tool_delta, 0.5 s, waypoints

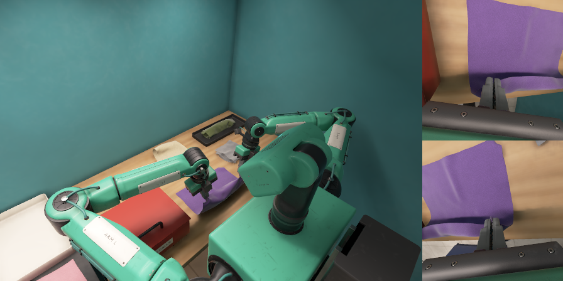R 155 748 772, -19 96 -19, 75 27 61, 2. L 3 745 630, 17 97 15, 79 -22 57, 2. Base. Camera 841, 2 61 79, 100 -3 0

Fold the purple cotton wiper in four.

R491502506500495501501 L491500507500495499501 B500500500
